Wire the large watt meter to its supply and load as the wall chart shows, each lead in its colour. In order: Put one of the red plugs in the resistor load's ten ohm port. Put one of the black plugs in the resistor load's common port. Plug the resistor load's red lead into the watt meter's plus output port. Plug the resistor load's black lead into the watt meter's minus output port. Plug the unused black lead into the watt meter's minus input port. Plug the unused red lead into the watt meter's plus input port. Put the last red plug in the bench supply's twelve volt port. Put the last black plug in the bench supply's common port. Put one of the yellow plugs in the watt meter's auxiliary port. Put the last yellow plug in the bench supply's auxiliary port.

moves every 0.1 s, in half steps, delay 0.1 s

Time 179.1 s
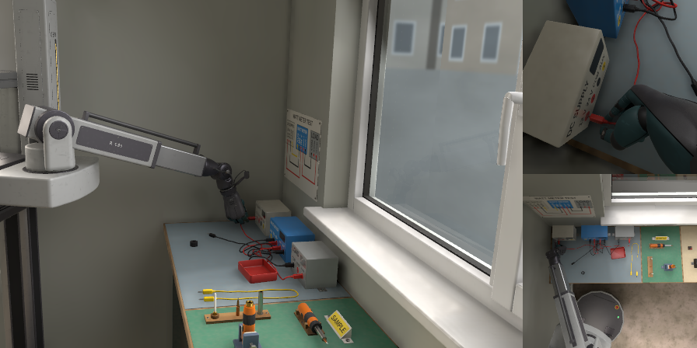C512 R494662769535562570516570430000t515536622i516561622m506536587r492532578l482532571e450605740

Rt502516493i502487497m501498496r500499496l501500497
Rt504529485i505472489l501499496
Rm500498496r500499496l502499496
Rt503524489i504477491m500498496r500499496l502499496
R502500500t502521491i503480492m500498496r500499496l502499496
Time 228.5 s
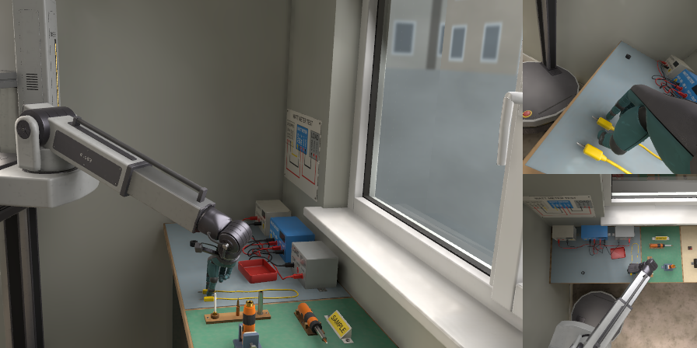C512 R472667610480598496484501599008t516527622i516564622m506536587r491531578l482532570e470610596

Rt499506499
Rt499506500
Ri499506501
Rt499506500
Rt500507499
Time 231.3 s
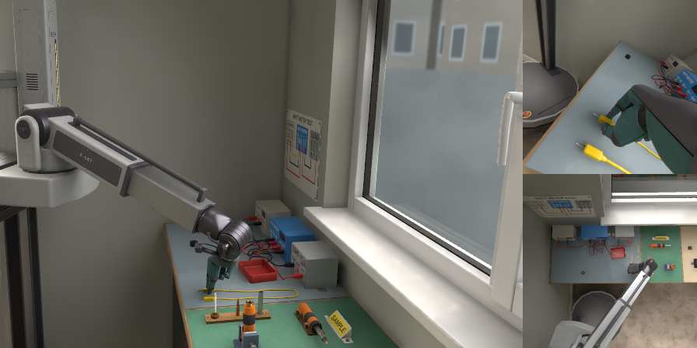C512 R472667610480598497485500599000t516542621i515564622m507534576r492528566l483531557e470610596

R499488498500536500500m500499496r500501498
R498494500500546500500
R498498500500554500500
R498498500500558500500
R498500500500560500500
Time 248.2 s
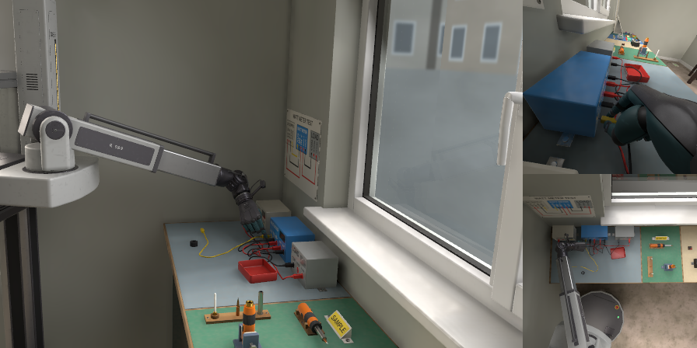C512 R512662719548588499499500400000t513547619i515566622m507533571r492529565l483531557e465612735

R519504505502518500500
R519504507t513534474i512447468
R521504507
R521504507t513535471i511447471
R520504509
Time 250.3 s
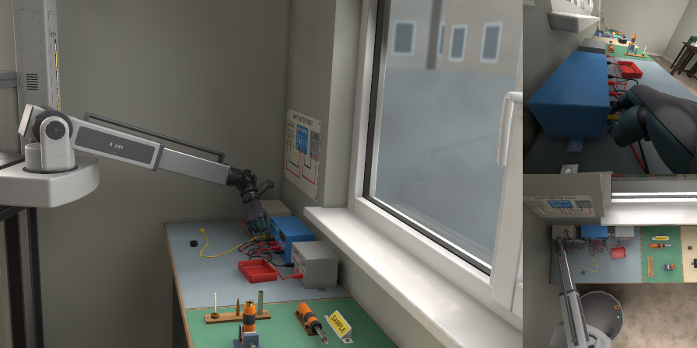C512 R516663720547588493486500401000t509550616i516574623m505533570r492529565l483531557e473612739

Rt500500499i500499500
Rt500499499i500502500r500500499
Rt500499499
hold
Rt501495502m500500503r500500503l500500502
Rt502488505m500501510r499499505l499501505
Rt503483505i499500500m500501507r499499506l500500506
Rt504482505i499499500m500502510r499500505
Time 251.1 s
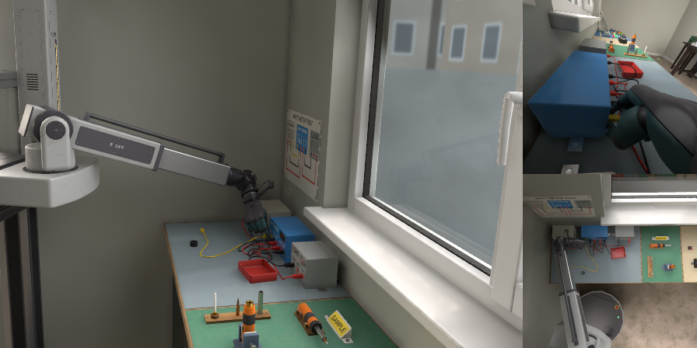C512 R516663720547588493487500401000t510544617i516576623m506533573r492529568l482531559e473612739

R499500496500492500500t505482504m500502507l500500503
R496500491500476500500t507483504i500497500m500501505r500501503l500501502
R491498486500464500500t507484504i500497500m500501503l500501502
R486498482500460500500t507488503i500497500r500501502l500501502
R481498483500466500500t502497501i500497500r500501502l500500504
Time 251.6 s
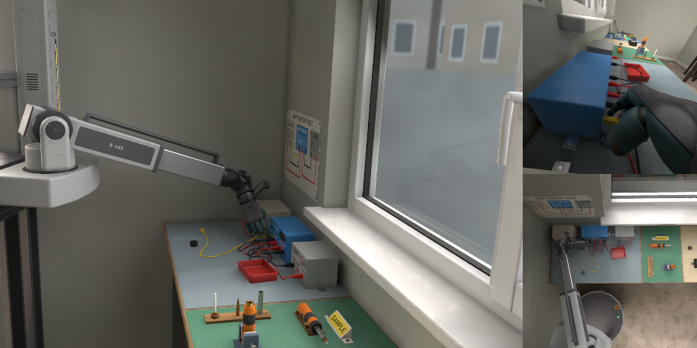C512 R514662718547588502506499400017t516522622i515573623m506535584r492529574l482532565e464611731

R478498487502476500500t499504499m500501502r500501502l500500504
R484498490502488500500t498506499i500497500r500501502l500501502
R493500494m500501502l500501502
Rr500501501l500501502
hold
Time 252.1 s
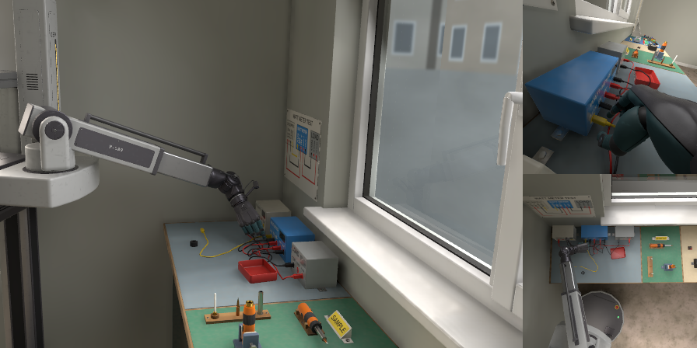C512 R510662716546588510521500402013t516525622i515569623m506536586r491531577l482532568e458611726

hold
R491482496
R481464495500496498500
R468454497500482498500
R459456500502468499500
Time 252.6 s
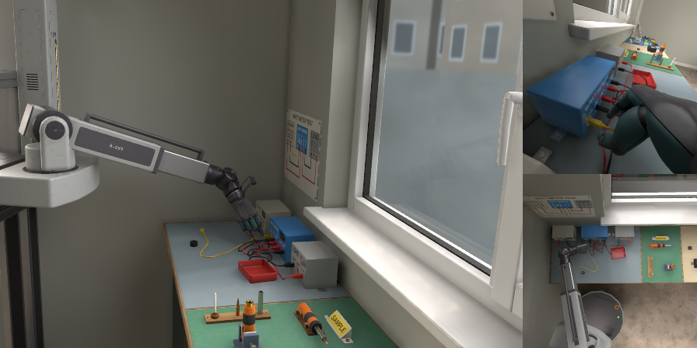C512 R507657716547588512524500403012t515526622i515569623m506536586r492532578l482533570e455607725

R458470504504452499500
R463486510504440499500
R466496513504436499500
R466500513506436499500
R469502511506438499500
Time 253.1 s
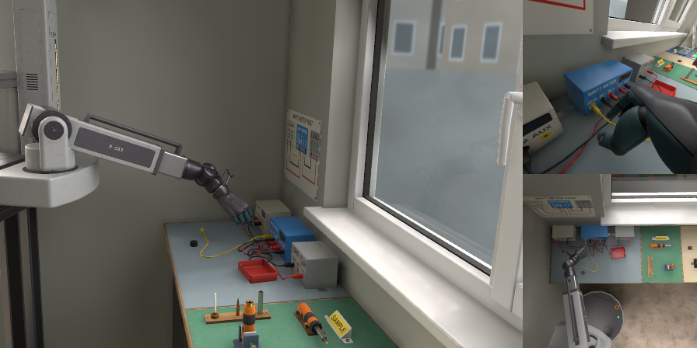C512 R496651720535586536568502427012t515526622i515569623m506536586r492532578l482533570e437600711

R473502510506442499500
R477502511506450501500
R479500509504458501500
R482500506504462501500
R484500506504464501500
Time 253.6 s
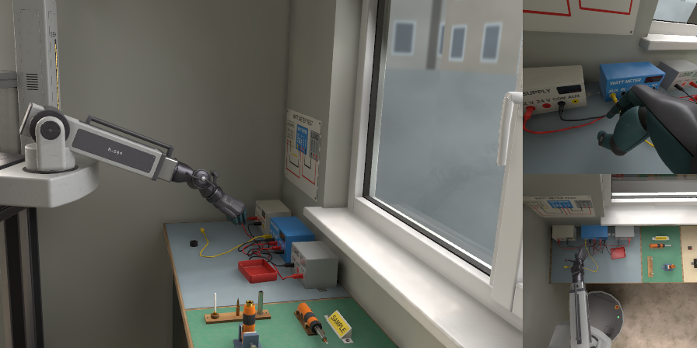C512 R487651724514585551594504467012t515526622i515569623m506536586r492532578l482533570e432600696

R482500506502466500500
R480500508502464500500
R473498510502458500500
R466496513502452500500
R456492512502448499500
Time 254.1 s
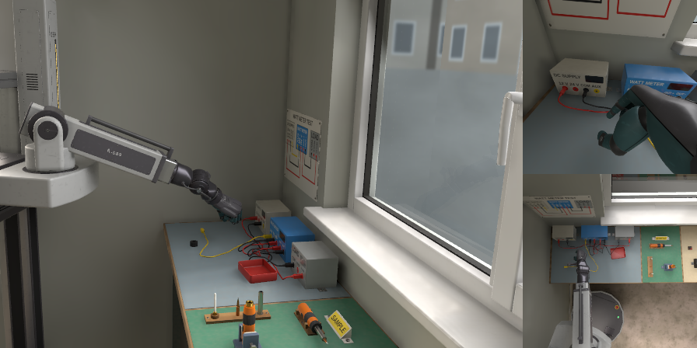C512 R480651726495584554600504502012t515526622i515569623m506536586r492532578l482533570e433600689

R447492514502444499500
R443498515503446497500
R445506514503454497500
R456518514502464499500
R466528513500476498500
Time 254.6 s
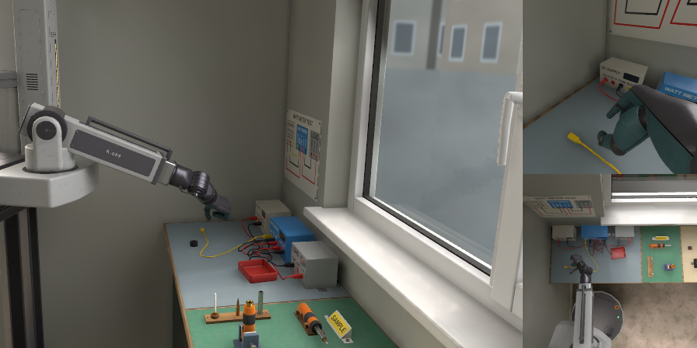C512 R464651731473584548587500549012t515526622i515569623m506536586r492532578l482533570e433601685

R479530509500486500500
R490524506
R498514501
hold
R501500496
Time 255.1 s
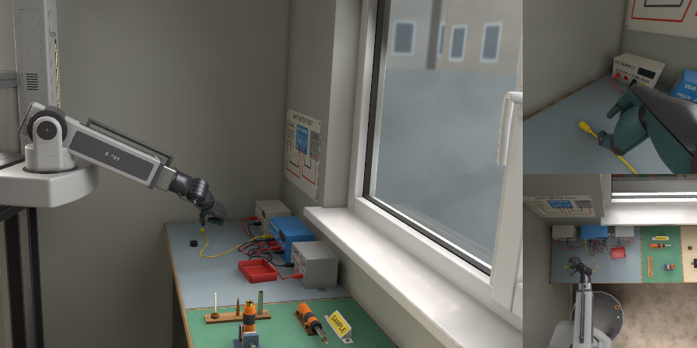C512 R461657733470584546584500554012t515526622i515569623m506536586r492532578l482533570e432606686

hold
hold
hold
R493508513500498500500
R483516529
R477520538
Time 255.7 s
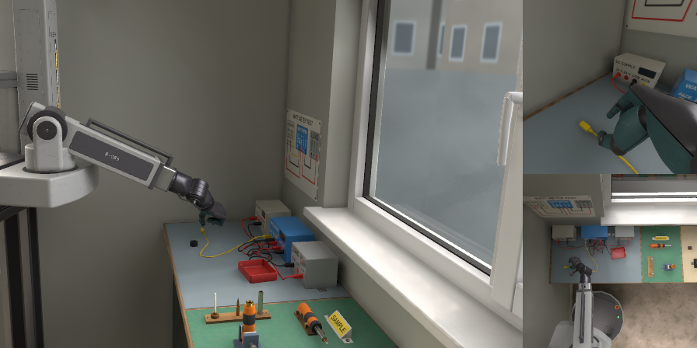C512 R460657734470584546584500555012t515526622i515569623m506536586r492532578l482533570e432606687

R476522540500498500500
R480528532
R487530520
R494526509
R500520502
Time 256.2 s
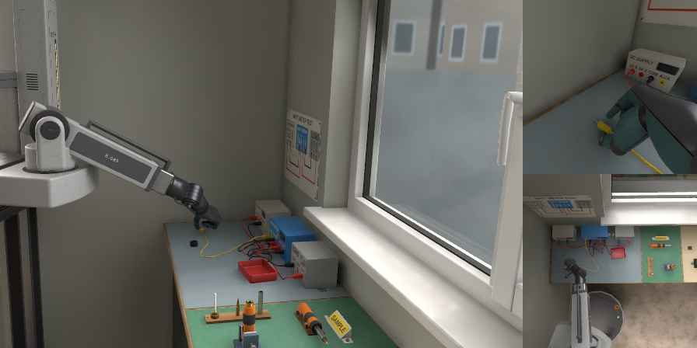C512 R454665744470584545583500556012t515526622i515569623m506536586r492532578l482533570e428613695

R502510499
hold
Rt499503500i500496500
Rt499504500i500495499
Ri500495499
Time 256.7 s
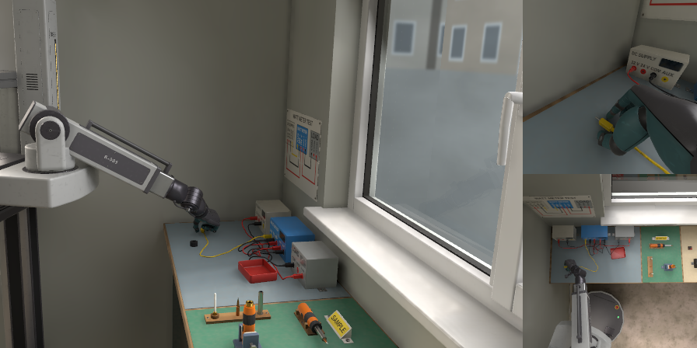C512 R454667744470584545583500556010t516526622i515566623m506536586r492532578l482533570e428614695

Rt499505500
Rt499505500i500501501
Rt499506500i500502501
Rt499507499
Rt498508499i500498500
Rt498508499i500496499
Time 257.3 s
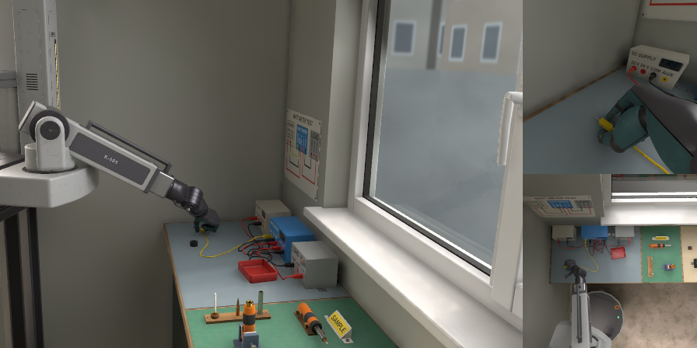C512 R454667744469584545583500556007t517529623i516565623m506536586r492532578l482533570e428614695

Ri500495499
Rt498506499i500498500
Rt498506499i500502500
Rt498506499
Rt498507499i500498500
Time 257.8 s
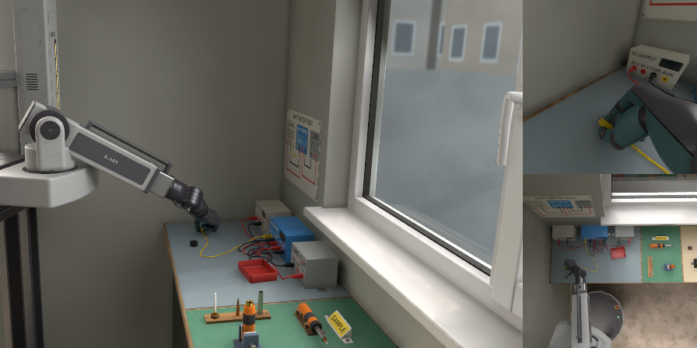C512 R454667744469584545583500556001t517533623i516562622m506536586r492532578l482533570e428614695

Rt498507499i501496499
Rt498507499i501495499
Rt498504498i500499500
Rt499509496i501495499m500499499r500499498l501499500
Rt499513494i501490497m500498496r500499496l501499497
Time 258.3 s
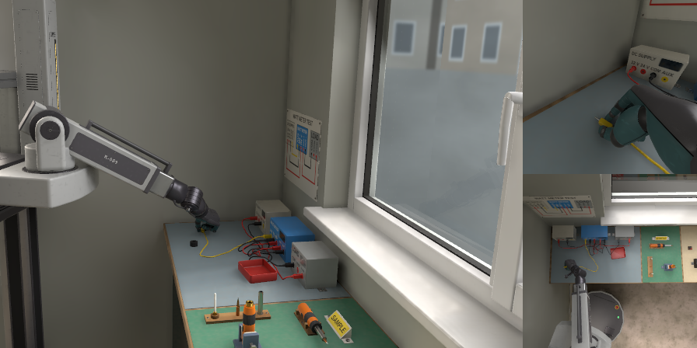C512 R454667744469584545583500556000t517535623i516561622m506536586r492532578l482533570e428614695

Rt500514495i502488497l502499496
Rt499512495m500498496r500499496
Rm501498496r500499496l502499496
Rm501499496r500499496l501499496
Rm500499496r500499496l501499496
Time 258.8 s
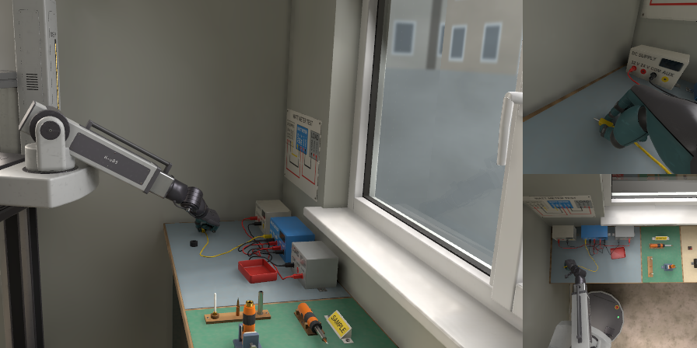C512 R454667744470584545583500556000t517538622i517560622m506534581r492530574l483531565e428614695

Rt500512496m500499496r500499496l501499496
Rm500499496r500499496
Rm500499496r500499496l500500498
R500492498500502502500t501516493i502484495m500499496r500499496
R502476499499506504500t501518493i502483495m500500496r500500496l500501499
R505462497496512509500t501512495i501489497r500500496l500501499
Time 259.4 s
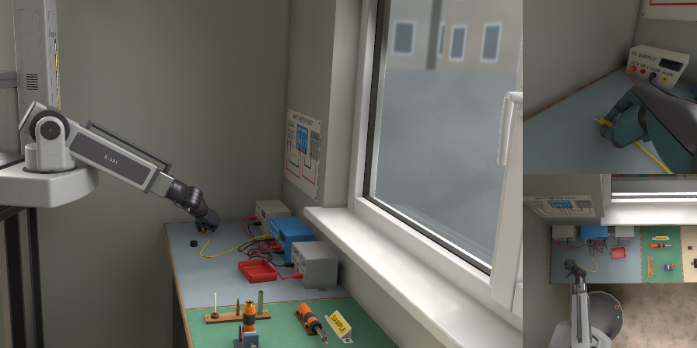C512 R454666744469584545584501555000t516538622i517560622m507532574r492528568l483530559e428614695

R509460498494522515500t501508497i501494498m500501498l500501499
R519464498494534517500t501509496i501493498
R531472499495544519500t501511496i501490497m500500499r500501498
R541480500498550516500t502512496i502487497
R546488497500554510500t502513495i502486496
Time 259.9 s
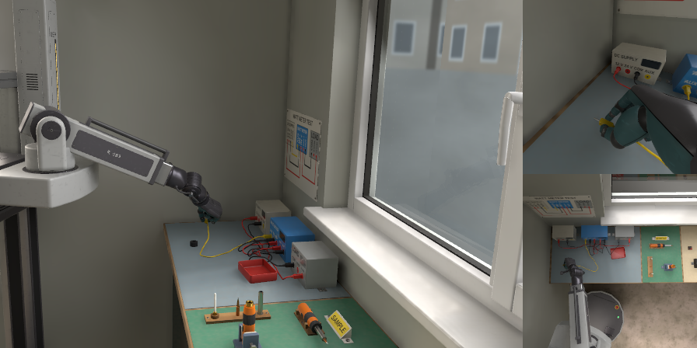C512 R458657744470582549594515532000t516538622i516561622m507533571r492529564l483531557e427603698

R544494496501554506500t502515494i503484495
R538498495500550502500t502517493i503482494
R534498496500544500500
R530498497500542498500
R528500496499542498500t503517493i503483495
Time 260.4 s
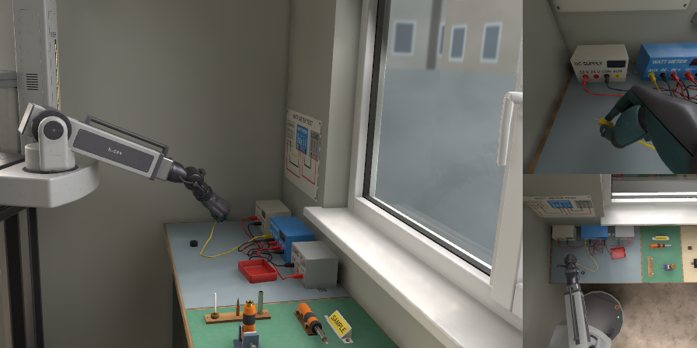C512 R470655743491580559597521486000t516538622i516560622m507532570r492529564l483531557e426601704

R526498496499540498500
R528498494499544498500
R530498495499548498500
R534498496499552498500
R538498495499558498500
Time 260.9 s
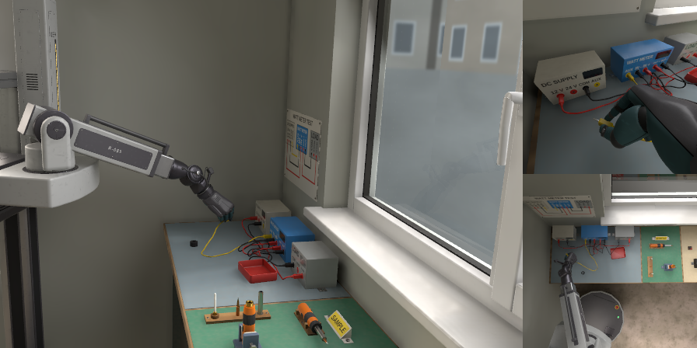C512 R478655743516581556584519449000t517537622i517559622m507532570r492529564l483531557e425601713

R540498495497560497500
R540502497497556497500
R543510500498548500500
R547522503498536500500
R546528505498524500500t503513495i501490497m500500499l501500500
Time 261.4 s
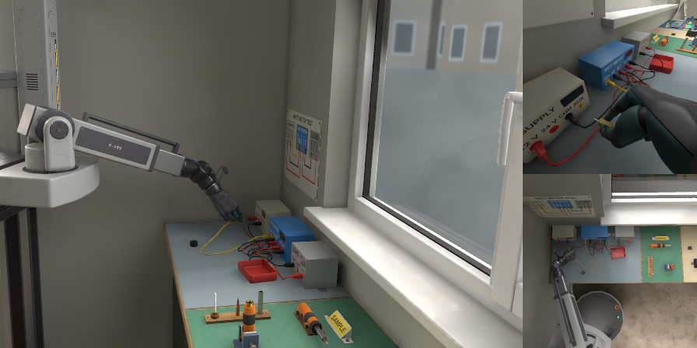C512 R489655741543582539548516414000t517537622i517559622m507532570r492529564l483531557e433603730

R540526505498514500500t502508497i500495498
R532518503m500501500l501500501
R524512502m500500501
R516506502r499500499
hold
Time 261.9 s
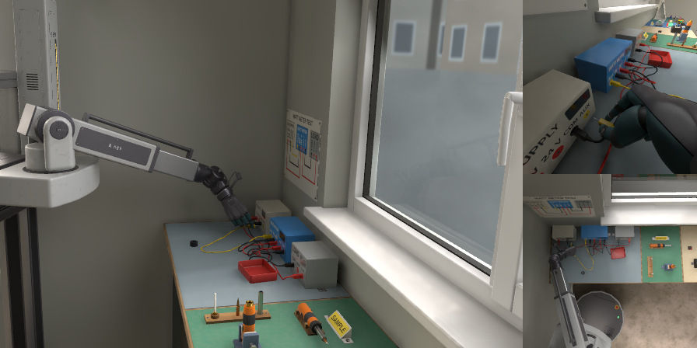C512 R500661743547582532537515408000t517537622i516560622m507533570r492529564l483531557e444609737

hold
hold
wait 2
R506500499
R511500498
R513502499
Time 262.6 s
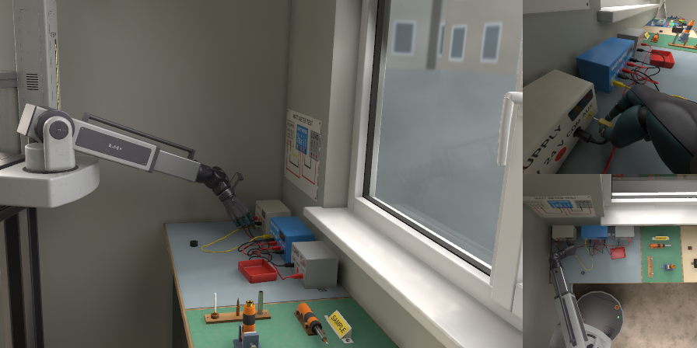C512 R501662743547582532537515408000t517537622i516560622m507532571r492529564l483531557e445609737

R513502499
R511500498
R508498500
R508500500
R508500500
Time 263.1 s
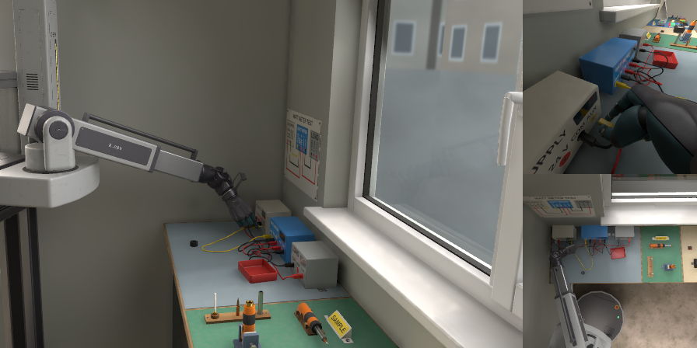C512 R504662743547582532537515408000t517537622i516560622m507532571r492529564l483531557e448610738

hold
hold
hold
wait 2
R504500499501508502500
R506500501501514502500
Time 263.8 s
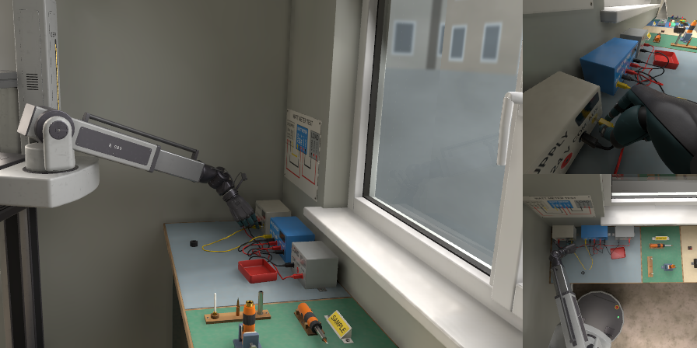C512 R504662744547582532537515408000t517537622i516560622m507532571r492529564l483531557e448610738

R505500503500516502500t502509497i501493498
R506502501499518504500t502511496i501491497
R506502501499520504500t503512496i502488497
R505500503500518502500t504514495i502487496m500500499
R506500501t505516494i502485496
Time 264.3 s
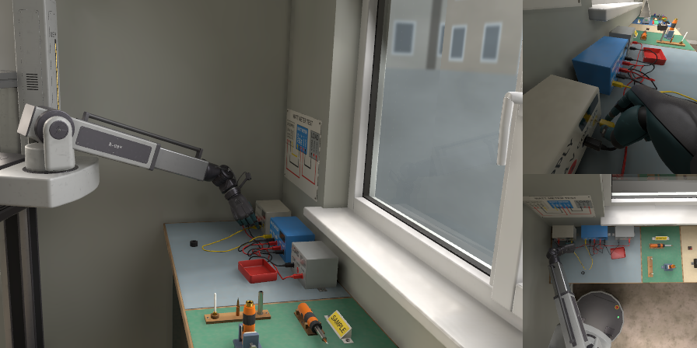C512 R505662744550583524521515403000t515538622i516560622m507532571r492529564l483531557e453609745

R506502499t506517493i503483494
hold
R506502499500498500500
hold
R504500499
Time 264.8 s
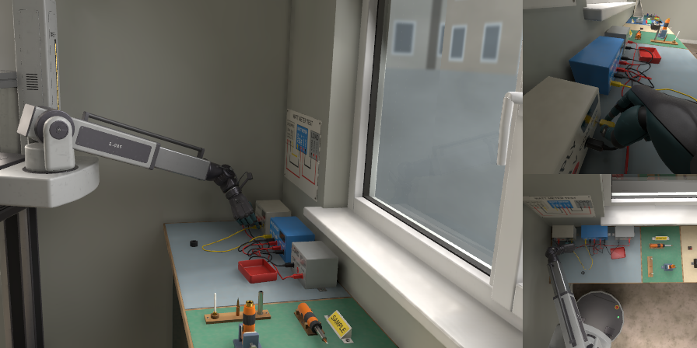C512 R505662744550584523519515403000t515538622i516559622m507532570r492529564l483531557e453609745

hold
hold
R506500501500502500500t507522490i503478492m500500501
R505500503500504500500t509536478i507463482m500500502l501500502
R505500505500504500500t510545465i509452467
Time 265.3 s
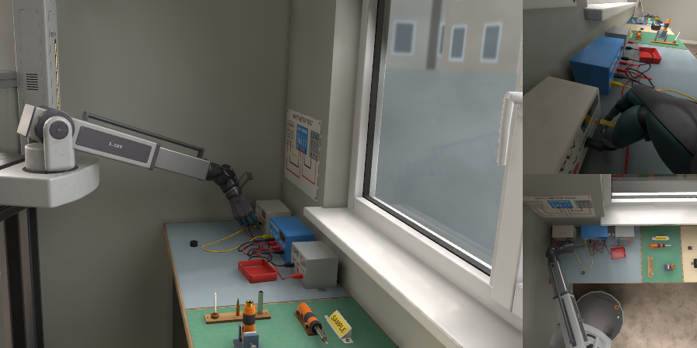C512 R505662744550584522518515403000t516539622i522559622m507532570r492529564l483531557e453609745

R507500506502506500500t510545465i505451464m500501500l501500501
R507502506501514502500t512547464i511451464m500500499
R509502506499524504500t512545466
R511502507499530506500t512543468
R513502505499530506500
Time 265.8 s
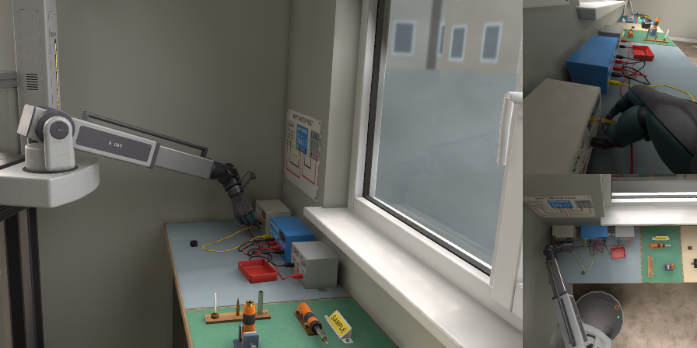C512 R506662746551584516507515401000t514543620i516563622m507533571r492529564l483531557e457609750

R516504504499526504500t514540469i515446462m500500499
R516504504500518502500
R518504504t516538471
R518504504
R518504504502502500500
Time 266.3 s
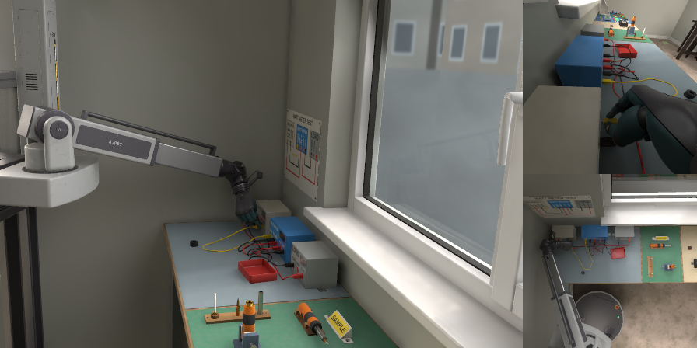C512 R507661747551586505487514402000t511547619i515566622m507533570r492529564l483531557e464609757

R517504506t512539468i513444464
R513504505
R513504505t512537470
R512504501
R511506498t514534473i513441462
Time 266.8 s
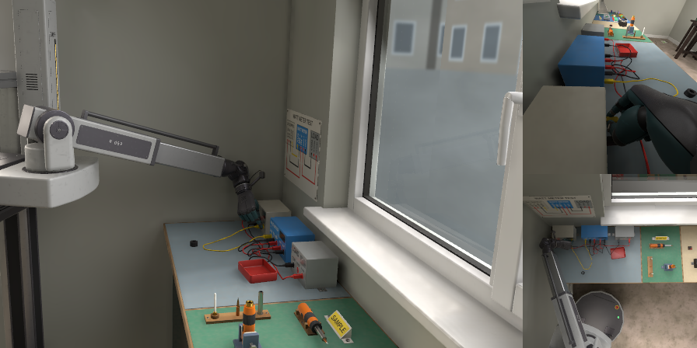C512 R509661748550586505486514402000t509550617i515568623m507533570r492529564l483531557e466609758

R509504498
R506504499
R503504497500496498500
R501504494500494498500
R501504494
hold
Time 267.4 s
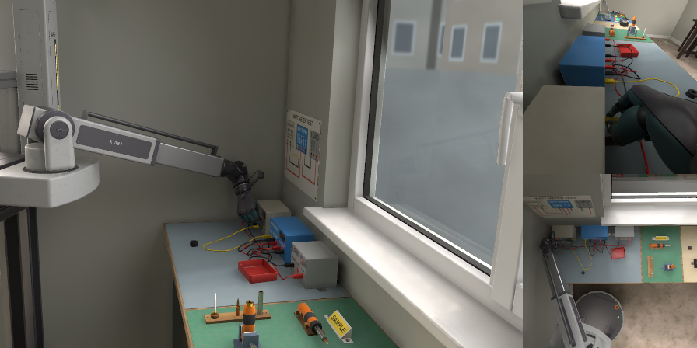C512 R509661747551586506488514402000t510549617i516568623m507533570r492529564l483531557e465609757

hold
Rt507520488i505466488r500500499l501500500
Rt500501500i499500500r500500501l500500501
Rt500500499i500501500r499500500l500500501
Rt501501499i500502500r500500499l500500501
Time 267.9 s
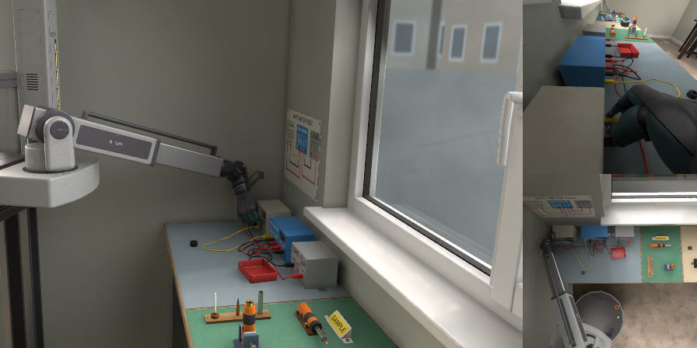C512 R509661747551586506488514402000t509546618i516567623m507533570r492529565l483531557e465609757

Rt501501499i500501500r500500499l501500500
Ri500501500l501500500
Rt501498500i500505500
Rt501497500i500504500
Ri500502500
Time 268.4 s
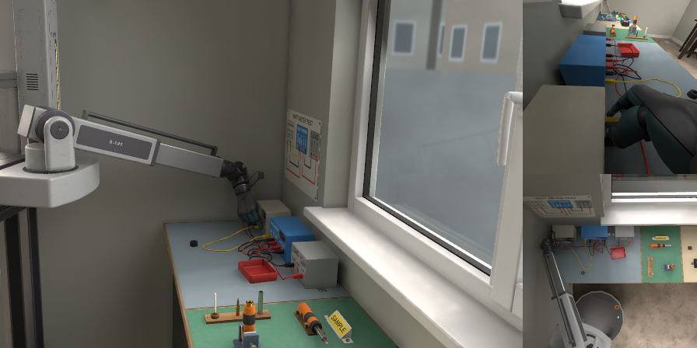C512 R509662747551586506488514402000t510544618i516572623m507533570r492529565l483531557e465609757

Ri500499500
Ri500498500
Rt502496501m500500503r500500503l500500502
Rt503490503m500502511l500501509
Rt503486503i499500500m500501508r499502509l500500506
Rt503486503i499499500
R501500496500492500500t504485503i499498500m500501503r499501505l500501502
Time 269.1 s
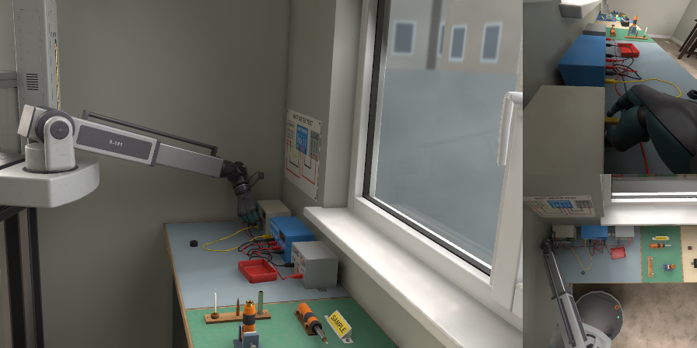C512 R509662747551586506488514402000t511539619i516571623m507534578r492529570l482531563e465609757

R496502491501476496500t505486504i500497500l500501505
R491500486501464494500t506485504i500497500m500501503r500500501
R485500484501460494500t505487503m499501503
R480500487501466496500t502490502
R478500491500478498500t499493501i500499500m500501502
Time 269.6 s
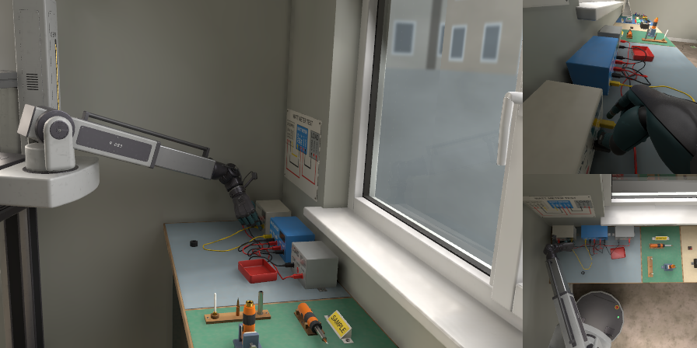C512 R507662745551584519512515402011t518526622i515568623m507535582r491531576l482532567e456609748

R483500494500488498500t497495501m500500501
R492500498t496496501
Rt495497500
Rt495498500
Rt495499500
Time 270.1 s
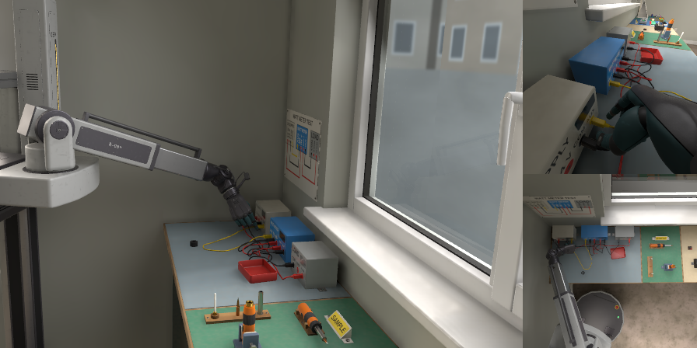C512 R503662743550583524522515404012t517525622i515567623m506535583r491531576l482532568e450609743

Rt496499500
Rt497499500
R497492497t498495500i500504500m500501502r500500501l500501502
R487478493t499490500i500507500
R476462490500496500500t501487500i500510500m500501503r500500501l500501502
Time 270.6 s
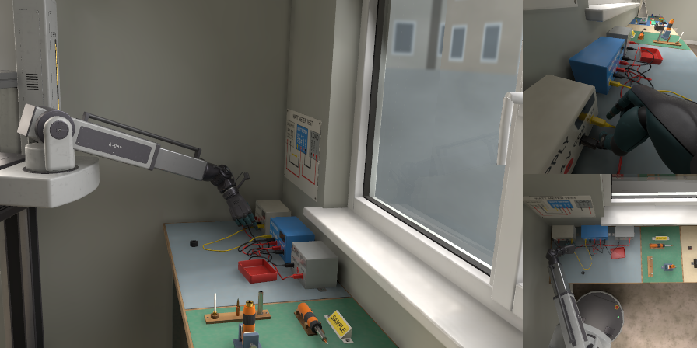C512 R503661744550583525523515404012t512525622i515568623m506535584r491531576l482532568e450609743

R466446486498492500500t503492500i500510500
R457440484496484499500t503497500r500500501
R448440484492470498500l500500501
R446444485489460495500
R450452486489460495500l500500501
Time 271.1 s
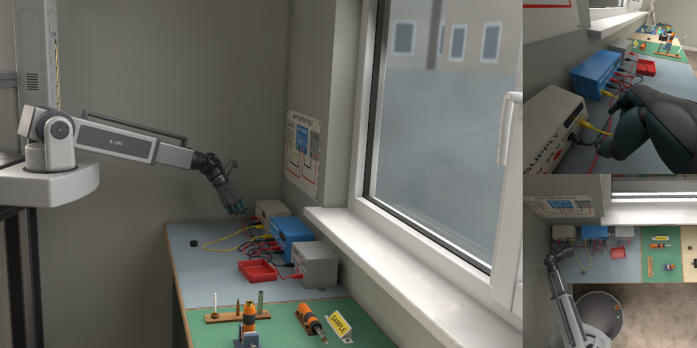C512 R490645740546584529540510409029t515515622i515580623m506536587r491531578l482532570e433594733

R459460490491466494500
R467466492493470494500
R475472492495476497500
R481480493497484497500
R489488495499490498500
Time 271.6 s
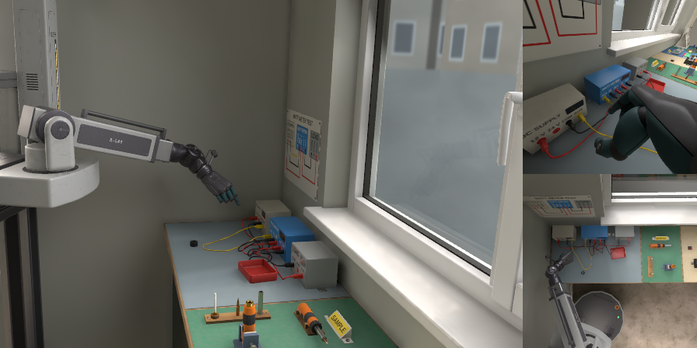C512 R480636738540584535564501423029t515515622i515580623m506536587r491531579l482532570e420588724

hold
hold
R502500499500500500500
hold
R500500498
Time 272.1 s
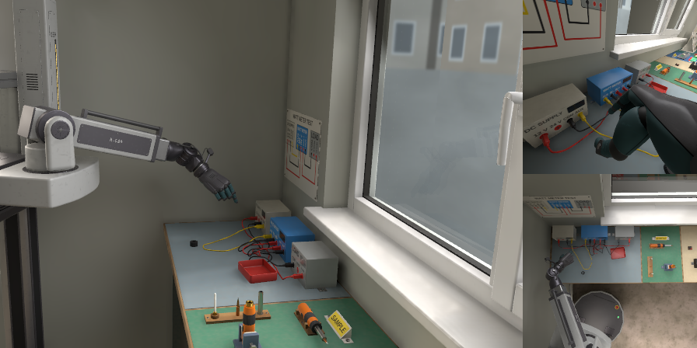C512 R479635738540584536567500426029t515515622i515580623m506536587r491531579l482532570e419588723

hold
hold
hold
hold
hold
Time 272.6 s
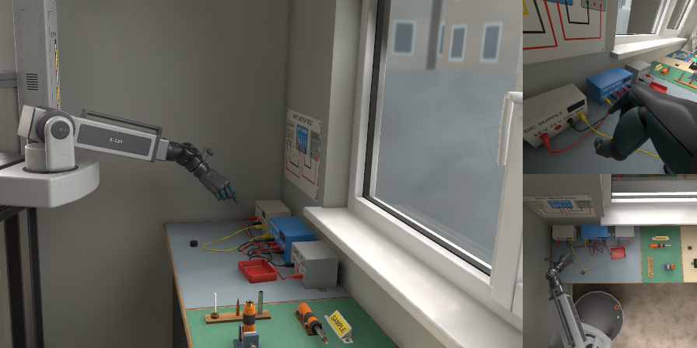C512 R479635738540584536567500426029t515515622i515580623m506536587r491531579l482532570e419588723

done
